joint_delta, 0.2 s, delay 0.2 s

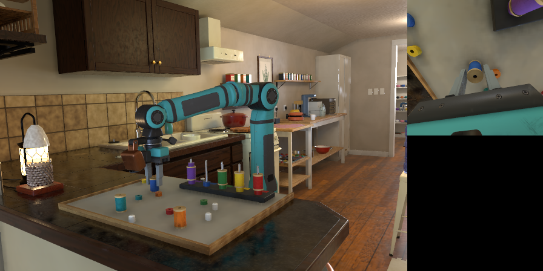R joints -8 -5 106 1 80 -16, 585 94 48, 0 0 -100, -39 92 0, 38. Camera 1010 1173 337, -50 -86 -12, -86 51 -4

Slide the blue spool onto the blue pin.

R500499493499507500462
